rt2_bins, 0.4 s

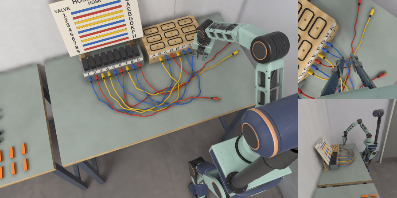R 575 0 120, 15 -12 -98, -65 -76 -1, 26. Base. Camera -152 506 1295, 44 -12 -89, -33 -95 -3

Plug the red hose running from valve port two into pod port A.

0 72 124 129 127 128 38 208 128 128 128
